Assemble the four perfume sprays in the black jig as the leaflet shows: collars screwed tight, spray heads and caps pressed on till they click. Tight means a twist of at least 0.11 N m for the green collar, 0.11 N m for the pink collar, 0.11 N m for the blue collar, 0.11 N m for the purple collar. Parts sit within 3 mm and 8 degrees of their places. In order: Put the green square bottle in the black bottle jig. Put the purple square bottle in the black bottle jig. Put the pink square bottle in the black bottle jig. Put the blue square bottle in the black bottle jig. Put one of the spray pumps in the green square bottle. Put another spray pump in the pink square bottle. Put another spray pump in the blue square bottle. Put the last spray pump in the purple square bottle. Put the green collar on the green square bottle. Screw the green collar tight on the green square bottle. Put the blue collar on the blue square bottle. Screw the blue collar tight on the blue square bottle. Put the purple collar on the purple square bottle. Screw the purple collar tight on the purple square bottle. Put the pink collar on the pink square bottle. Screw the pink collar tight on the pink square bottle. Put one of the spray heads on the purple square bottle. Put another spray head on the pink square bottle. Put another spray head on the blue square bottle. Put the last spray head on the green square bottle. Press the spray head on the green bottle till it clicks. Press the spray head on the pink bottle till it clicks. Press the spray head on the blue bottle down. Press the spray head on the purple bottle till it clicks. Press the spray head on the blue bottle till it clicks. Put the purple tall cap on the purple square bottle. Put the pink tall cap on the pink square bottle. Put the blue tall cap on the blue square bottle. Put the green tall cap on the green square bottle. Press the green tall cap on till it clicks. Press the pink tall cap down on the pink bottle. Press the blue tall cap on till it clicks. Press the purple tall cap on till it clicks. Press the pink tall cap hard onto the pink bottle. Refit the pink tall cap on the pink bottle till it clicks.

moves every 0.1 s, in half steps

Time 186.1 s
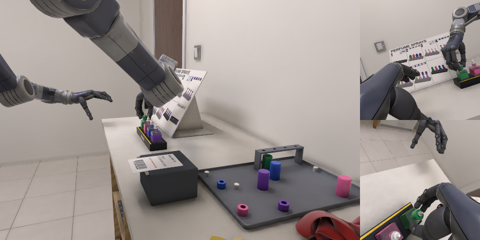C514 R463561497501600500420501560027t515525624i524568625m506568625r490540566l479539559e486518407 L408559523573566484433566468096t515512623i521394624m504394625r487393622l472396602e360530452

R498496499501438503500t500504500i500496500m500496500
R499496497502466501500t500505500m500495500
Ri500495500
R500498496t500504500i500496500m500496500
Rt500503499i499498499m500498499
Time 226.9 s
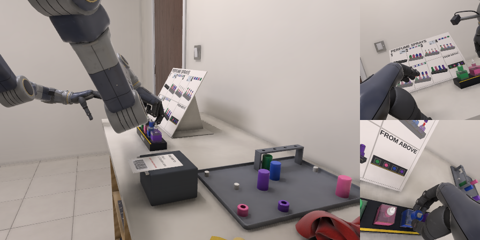C514 R472561470501600500600499500014t515532623i524561625m507561625r490543556l478542551e464536398 L408559523573566484433566468096t515512623i521394624m504394625r487393622l472396602e360530452

Rt501509498i499496499m499494498
Rt500503499i500499499m500498499
Rt499500500i500501500m500501500
Rt500498500i500502500m500502500
R501500498t500497500i500503500m500503500
Rt500496500i500504500m500505500
Rt500496500i500504500m500506500r500500503l500500503
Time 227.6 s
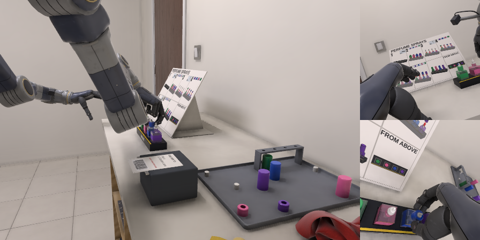C514 R472561470501600500600499501020t514529624i524564625m506564625r490543556l478542551e464536398 L408559523573566484433566467096t515512623i521394624m504394625r487393622l472396602e360530452

Ri500503501m500503500r500498506l501498505
R500498496500494500500t501498501r500497507l501497504
R500498496500474500500r500499504l500498504
R501500498500448500500r500500502l500499504e519514460
R502500496500420500500r500500502l500500503
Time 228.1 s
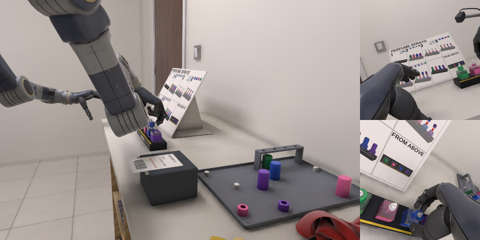C514 R472561470501600500598499521028t515525625i524568625m506568625r490541563l478539558e466538394 L408559523573566484433566467096t515512623i521394624m504394625r487393622l472396602e360530452

R500498496500398500500i500501500
R498498495500388500500r500500502
R500498496500386500500r500499501
R500498496502388501500r500499501e513508450
R501498498502392501500
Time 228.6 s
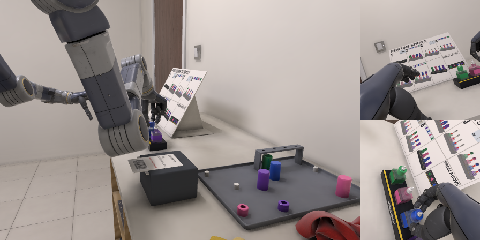C514 R472561470501600499534501594028t515525625i524569626m506568625r490540566l478539559e468543375 L408559523573566484433566468096t515512623i521394624m504394625r487393622l472396602e360530452

R503498499502390501500
R503498499500388500500
R504498497500386500500
R502498496499386502500
R503498499498386504500
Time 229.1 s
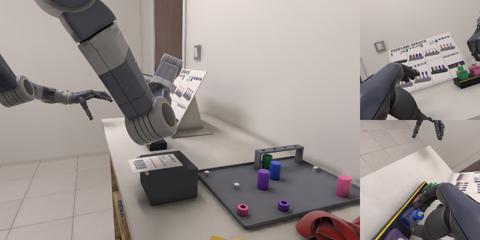C514 R472561470502600500436501577028t515525625i524569626m506568625r490540566l478539559e484535380 L408559523573566484433566468096t515512623i521394624m504394625r487393622l472396602e360530452

R503498499499386502500
R500496500499386502500
R500496500499386502500
R500496500499386502500
R498496499500390500500
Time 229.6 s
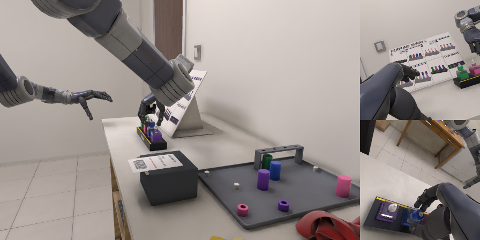C514 R473561470501600500402501480028t515525625i524569626m506568625r490540566l478539559e492516404 L408559523573566484433566468096t515512623i521394624m504394625r487393622l472396602e360531452

R498496499500412500500
R498498499500436500500t500505500i500495500m500496500
R499498497500466500500t500506500i500494500m500495500
R500498496500488500500t500506500i499494500m500495500
Rt500501500i499499500m500499500
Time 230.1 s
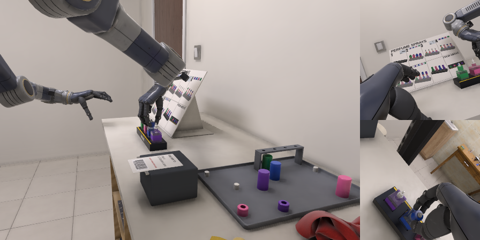C514 R473561470500600500424500435019t515530625i524564626m506565625r490540566l478539559e487507415 L408559523573566484433566468096t515512623i521394624m504394625r487393622l472396602e360531452

Rt501510497i499495498m500495498r500500499
Rt502521493i499490497m499490496r500500497l501500497
Rt503527489i498487495m499487494
Rt502524490i498488496r500500497
R499498497500504500500t502523491i498488496m500487495r500500497l501501498e504492502
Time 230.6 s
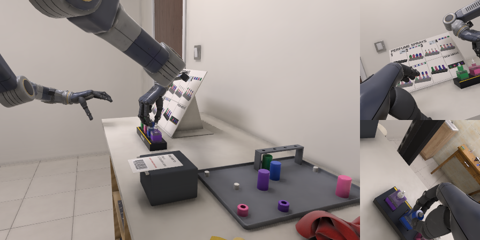C514 R473561470500600500424500435012t516534624i524561625m506563625r490540562l479539556e487507415 L408559523573566484433566467096t515512623i521394624m504394625r487393622l472396602e360531452

R499498497500524500500t501522492l501501498
R499500497500550500500t501521492i498489496m500488495r500500497l500500498
R500500496500578500500t501519493i498491497m500490496l500500498
R500500496503602499500t502516495i498492498m500491497r500501497l500500498
R500500496503612499500t502514496i498493498m500492497l500501498
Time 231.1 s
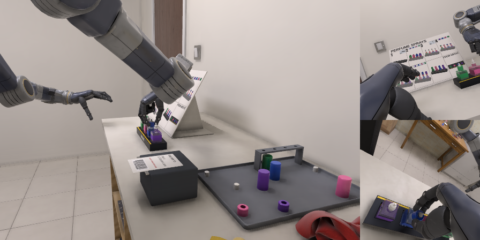C514 R473561470501600500400501496013t514533624i524560625m506563625r490540558l479540553e492517402 L408559523573566484433566468096t515512623i521394624m504394625r487393622l472396602e360531452

R500500496502614501500t502512496i499494498m500493497l500501498e495572402
R499502497502614501500t502511496i499495498m500494497r500501499
R496502498500614500500t502509497i499496499m500495498l500501499
R496500498500614500500t502510497i499496499m500494498r499501499
R498500499502614501500t502516495i498493498m499491497r499501499
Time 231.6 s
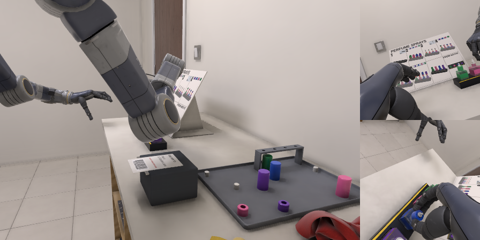C514 R472561470501600500448501586014t515533624i524561625m507563625r490542557l478542551e484535379 L408559523573566484433566468096t515512623i521394624m504394625r487393622l472396602e360530452

R499500497502612501500t502518494i498491497m499490496
R499500497500612500500r500501499
R498500499500612500500t502516494
R498500499500610500500t502515495i499492497
R498500499498610499500e493494544
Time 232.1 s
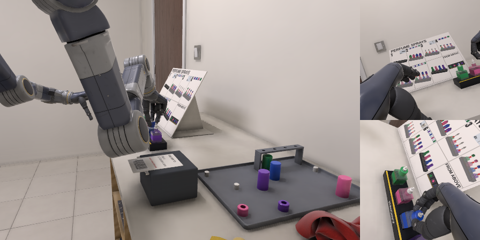C514 R472561470499600501539500592013t515533624i524560625m506563625r490543556l478542551e468543374 L408559523573566484433566468096t515512623i521394624m504394625r487393622l472396602e360530452

R498502499498612499500
R500502500498614499500
R500500500498612499500
R498500499499592497500t502517495
R498500499501568498500
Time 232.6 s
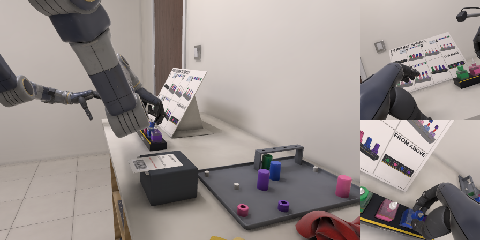C514 R472561470501600501599499512013t515533624i524560625m506562625r490543556l478542551e466537394 L408559524573566484433566467096t515512623i521394624m504394625r487393622l472396602e360530452

R501500498500538500500
hold
Rt502515495i498493498m500492497
Rt502514495i498494498m500493497
Rt501513496e510496503
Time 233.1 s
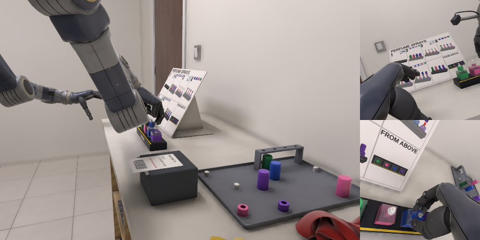C514 R472561470501600500600499501013t515533624i524560625m506562625r490543556l478542551e465536398 L408559523573566484433566468096t515512623i521394624m504394625r487393622l472396602e360530452

Rt501512496e521490507
Rt501513496e530486507
Rt501514496e536482510
Rt502515495i499493498m500492497e537480511
R499500497e537478511
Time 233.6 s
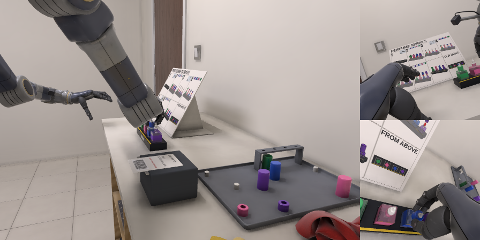C514 R472561470501600500600499501013t515533624i524560625m506562625r490543556l478542551e473532400 L408559523573566484433566467096t515512623i521394624m504394625r487393622l472396602e360530452

Re535476511
hold
hold
hold
R500500496499500502500t500508498i499496499m500496499
R500502496499498502500t500501500i500499500m500499500
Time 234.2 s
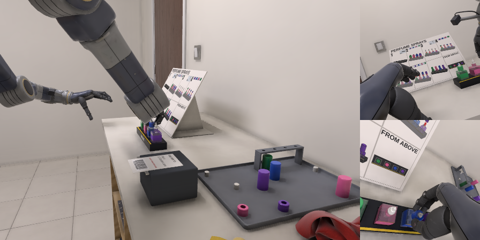C514 R472561470500600500600500501013t515533624i524561625m506563625r490543556l478542551e477529401 L408559523573566484433566468096t515512623i521394624m504394625r487393622l472396602e360530452

R502502496499478502500t500499500i500501500m500501500
R499502497499450502500t500498500i500503500m500503500e529506463
R500500496502420501500t500497500i500504500m500504500
R500498496502398501500t500495500i500505500m500505500r500499502l500499501e547514414
R500498496502388501500i500504500m500502500r500499504l500498504
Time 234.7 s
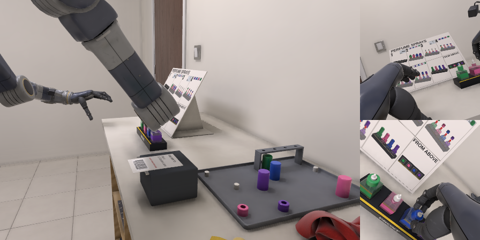C514 R472561470499600499585501553022t515529624i524565625m506567625r490542556l478542551e485532388 L408559523573566484433566467096t515512623i521394624m504394625r487393622l472396602e360530452

R499498497502386501500t500497500l501497504e548498412
R499496497502386501500m501500500r500499506l501499505
R501496498502388501500e560464446
R503496499504394502500r500499505l500500503
R504496497504402502500r500500502
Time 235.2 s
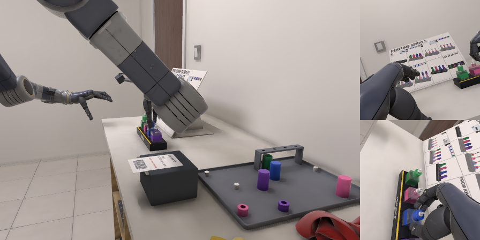C514 R472562469500600499496501600027t515526624i524568625m507568625r490540564l479539558e499525371 L408559523573566484433566468096t515512623i521394624m504394625r487393622l472396602e360530452

R504496497502406501500r500500502l500500502
R503498499502406501500
R502496501501404503500
R502496501501398503500
R501498503502392501500
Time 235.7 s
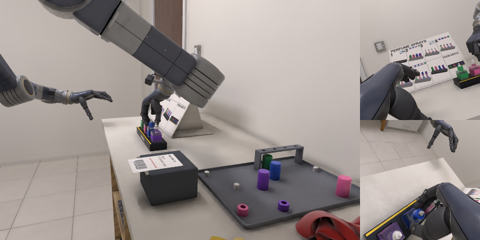C514 R473561469500600499419501559027t515526624i524568625m507568625r490540566l478539559e507514381 L408559523573566484433566468096t515512623i521394624m504394625r487393622l472396602e360530452

R499498502502388501500
R498498499502388501500e473446615
R498498499502388501500
R500496500500392500500
R498496499500412500500
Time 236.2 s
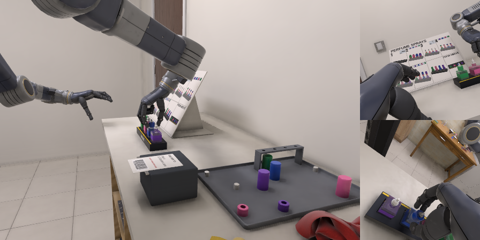C514 R473561470499600500408499460027t515526624i524568625m507568625r490540566l478539559e498501409 L408559523573566484433566468096t515512623i521394624m504394625r487393622l472396602e360530452

R498498499501438498500t500505500i500495500m500495500
R501500498501468498500
R502500496i499495500m500495500
Ri499499500m500499500
Rt501511497i499495498m499495498r500500499l501500499
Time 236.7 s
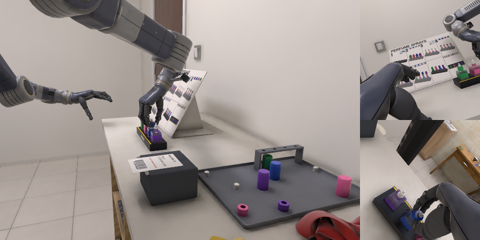C514 R473561470499600500423499436018t515530624i523563625m507563625r490540566l478539559e492498416 L408559523573566484433566468096t515512623i521394624m504394625r487393622l472396602e360530452

Rt502525491i498488496m499489495r500500497l501500497
Rt503532485i498484493m499484492
R499498497500498500500t503529487i498485495r500500497l501500497
R499498497500504500500t502524490i498487496m500485494r500500497
R499498497500526500500t501517494i498491498m500488496l500500498
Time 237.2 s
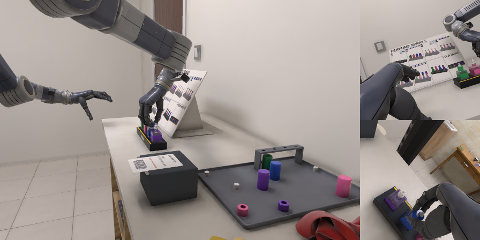C514 R473561470499600500423499436012t516534623i524560625m506563625r490540562l479539556e492498416 L408559523573566484433566467096t515512623i521394624m504394625r487393622l472396602e360530452

R500500496500552500500t500516495i498492498m499489496r500500497l500500498e534514461
R500500496500582500500t500513496i499494498m499492497l500500498
R500500496501604498500t500512496i499495498r500501497l500501498
R500502496500612500500t501511496i499496498m500494497l500501498e546550391
R500500496500612500500m500493497r500501498
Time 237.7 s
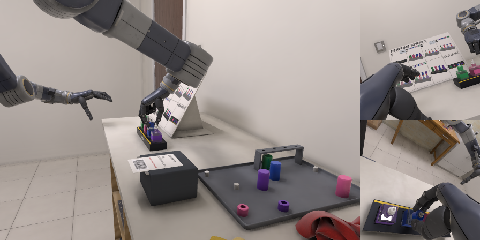C514 R473561470500600499400500509014t515533624i524560625m506563625r490541558l479540552e504507395 L408559523573566484433566468096t515512623i521394624m504394625r487393622l472396602e360530452

R499500497500612500500t501512496i499494498m500492497l500501499
R496500498502608501500t502519493i499491497m500488495r499501499e507538409
R497500496502602501500t502523491i498490496m499487494l500501499
R497500496500594500500r500501499
R496500498500590500500t502522492i498491497r500501499
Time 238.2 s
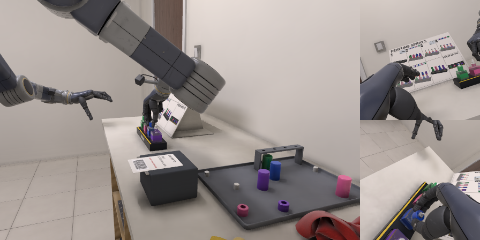C514 R472562469499600500451500587012t515533623i523559624m506563625r490542556l478542551e506517373 L408559523573566484433566468096t515512623i521394624m504394625r487393622l472396602e360530452

R498500499500592500500
R498498499498594499500
R498500499498600499500
R498500499498610499500t502520492m500488495e444542550
R498500499498614499500t502519493i499492497
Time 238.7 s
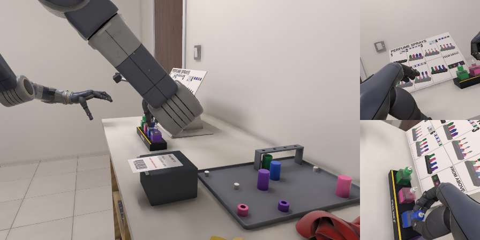C514 R472562470499600500540501592013t515533623i523560625m505563625r490543556l478542551e494529375 L408559523573566484433566468096t515512623i521394624m504394625r487393622l472396602e360530452

R500500500498614499500e448510590
R501502498496614498500t502518494m500489496
R499500497496612498500
R497500496496592498500t502517494i498493498e455484580
R497500496498566499500
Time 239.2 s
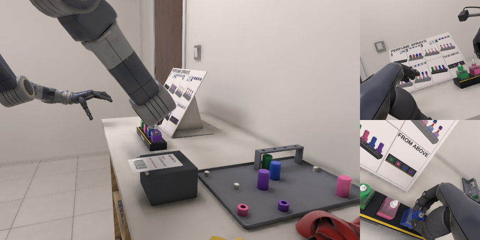C514 R472561470499600500599501516013t515533624i524559624m506562625r490543556l478542551e480529398 L408559524573566484433566467096t515512623i521394624m504394625r487393622l472396602e360530452

R499500497498534499500t502516494m500490496
R499500497498510499500t501516495i499493498
R500500496500502500500
hold
R499500497t501512496i499495498m500493497
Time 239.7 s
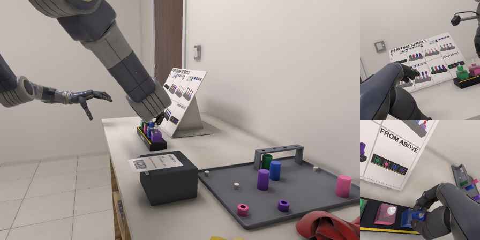C514 R472561470500600500600500500013t515533624i524559625m506562625r490543556l478542551e478528401 L408559523573566484433566468096t515512623i521394624m504394625r487393622l472396602e360531452

Rt500504499i499498499m500497499
Rt500499500i500501500m500501500
Rt500498500i500502500m500502500
Rt500497500i500503500m500503500
Rt500496500i500504500m500504500
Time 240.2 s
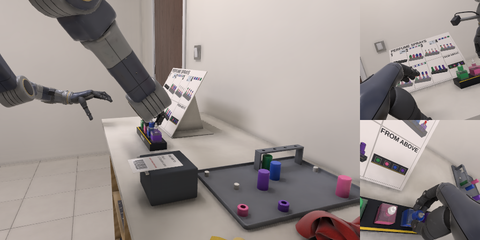C514 R472561470500600500600500500018t515530624i524562625m506565625r490543556l478542551e478528401 L408559523573566484433566467096t515512623i521394624m504394625r487393622l472396602e360530452

Rt500496500i500506500m500504500r500500503l500499504
Rt500497500m500502500r500499504l500499503
Rr500498507l501498506
Rr500499504l500499503
R501498498500496500500r500501503l500500503
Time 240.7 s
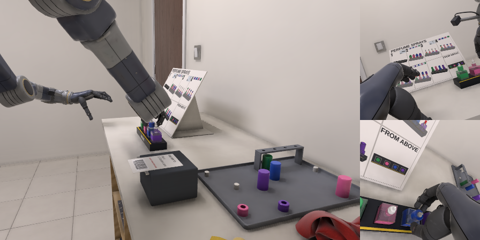C514 R472562470500600500600500500027t515526624i524568625m506569625r490541562l478539556e478528401 L408559523573566484433566468096t515512623i521394624m504394625r487393622l472396602e360530452

R501498498500482500500r500500502l500500502
R499498497500462500500r500500502
R500498496500438500500m501500500e534508452
R500498496502420501500r500499501l501500501
R500498496502414501500r500499501e543508428
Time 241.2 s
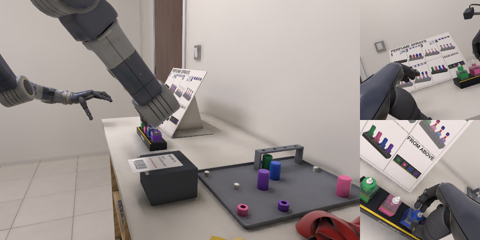C514 R472561470500600500590501543027t515526624i524568625m506569625r490541565l478539559e484530391 L408559523573566484433566468096t515512623i521394624m504394625r487393622l472396602e360530452

R500498496502416501500r500499501
R500498496500430500500
R499498497500450500500t500503501i500498501m500496500
R500498500502474501500t500504501i500497501m500495500
R501500498502492501500t500504500i500496500m500495500
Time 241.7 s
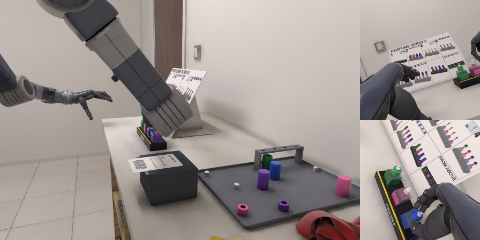C514 R472561470499600500554500584023t515528625i524567626m507565625r490540566l479539559e491531378 L408559523573566484433566468096t515512623i521394624m504394625r487393622l472396602e360530452

Rt500505500i500494500m500495500
R499498497500500500500t501510497i499494498m499495498r500500499
Rt502520493i498491497m499491496r500500497l500500498
Rt503523491i498490496m499490495
Rt502515495i499492498m500493497r500500497l501500497
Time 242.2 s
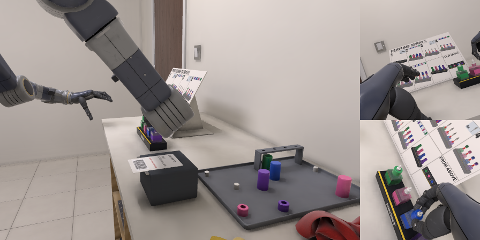C514 R472561470499600500553500585013t515534624i523563625m506562625r490540563l479540558e491531378 L408559523573566484433566468096t515512623i521394624m504394625r487393622l472396602e360530452

R501498498500504500500t501514495r500500497
R501500498500524500500l501501498e496498520
R499502497500544500500t501514495r500500497l500500498
R498502499500552500500t501513496i499493498m500494498l500500498
R498502499498554499500i499494498r500501497l500500498
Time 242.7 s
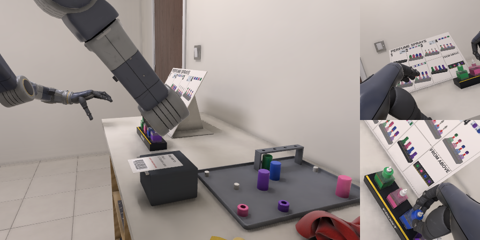C514 R472562470499600500571500571014t514533624i524562625m506562625r490540560l479540554e488532384 L408559523573566484433566468096t515512623i521394624m504394625r487393622l472396602e360530452

R498500499498556499500t503512496l500501498
R501500498498556499500t504514496m499493497l500501498e478490550
R501500498500554500500t505511497i499496498m499494497r500501498
R501500498500550500500l500501499
R499500497500532500500t506513496i499495498m500493497r499501499l500501499
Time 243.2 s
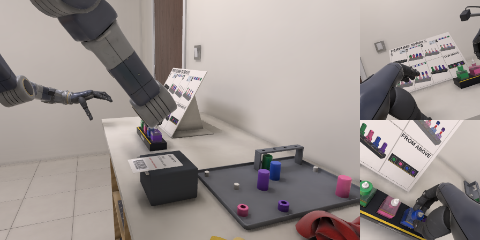C514 R472562470499600500597501523014t512533624i524561624m506563625r490541556l478541551e481530396 L408559523573566484433566467096t515512623i521394624m504394625r487393622l472396602e360530452

Rt507518494i498493498m500490496r499502499
R502500496t508522492i498490497m500488495
hold
Rt509522492m499488495
Rt509521492i497491497m499489495
R502500496t509520492i497492497
R504502497t509519493m499490496
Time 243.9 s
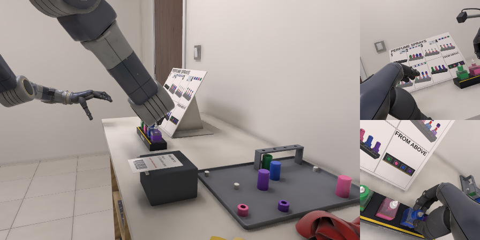C514 R472562470499600500598501518013t512534623i524561625m506562625r490543556l478542551e480530397 L408559523573566484433566467096t515512623i521394624m504394625r487393622l472396602e360530452

Rt509518493m499491496
hold
Rt510519493
Rt510521492i498491497m500491496
Rt505511497i499495499m500495498
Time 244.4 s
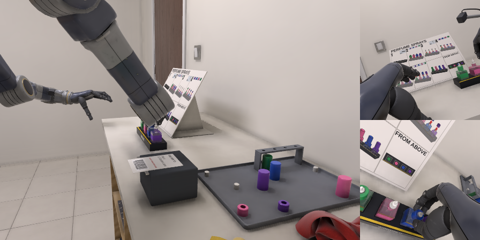C514 R472562470499600500598501519013t512533623i524561624m505561624r490543556l478542551e480530397 L407559523573566484433566467096t515512623i521394624m504394625r487393622l472396602e360530452

Rt499500500i500499500m500500501
Rt500498500i500501500m500502500
Rt500498500i500503500m500503500
R502500496t501497500i500505500m500504500
Rm500503500
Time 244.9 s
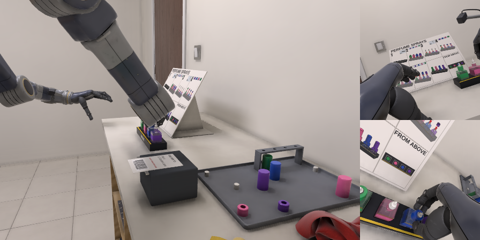C514 R473562470499600500598501518020t511530624i524564625m505565625r490543556l478542551e480530397 L408559523573566484433566468096t515512623i521394624m504394625r487393622l472396602e360530452

Ri500501500
hold
R499498497500490500500t501498500i500501500m500501500r500498502l500499502
R499498497500472500500t502498500r500499504l500499503
R499498497500450500500t502498501i500502501m501502501r500497505l501498506e529504463
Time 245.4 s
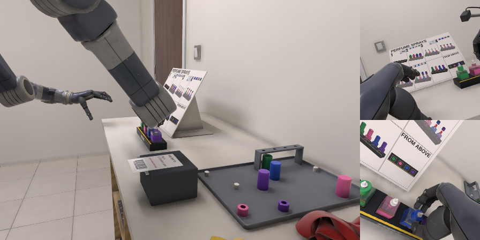C514 R472562470499600500595501532025t513527624i524567625m505567625r490541559l478541553e481531394 L408559523573566484433566467096t515512623i521394624m504394625r487393622l472396602e360530452

R501496498500430500500t502498501r500499506l500499504
R502494496502416501500r500500504l500500503e540504433
R500496496502412501500i500501500r500501503l500500502
R500498496502422501500r500500502
R499498497502438501500r500500502e529488459
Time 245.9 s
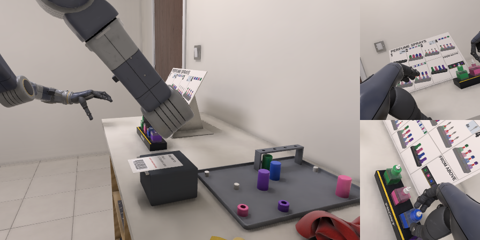C514 R473562470499600499554501584028t515525625i524568626m506568625r490541564l478540558e491531378 L408559523573566484433566468096t515512623i521394624m504394625r487393622l472396602e360531452

R498498499502462501500t500506500i500494500m500495500l501499502
R499500497500484500500r500500501
Rt500506500i499494500m500495500
Rt501504499i499497499m500498499
Rt502513496i499493498m500494498r500500498l500500498
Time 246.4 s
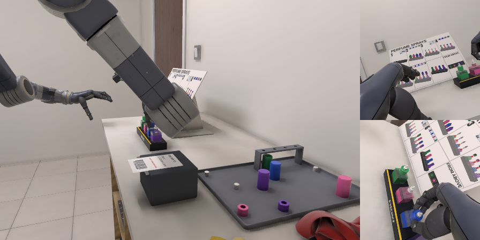C514 R473562470500600499538501592017t515531624i524563626m506563625r490540566l479539560e494530375 L408559523573566484433566468096t515512623i521394624m504394625r487393622l472396602e360530452

Rt502517494i499491497m500493497r500500497l501500497
hold
R500498500i498490497m499493497r500500497l501501497
R500498500500512500500r500500497
R499500497500534500500l500500498
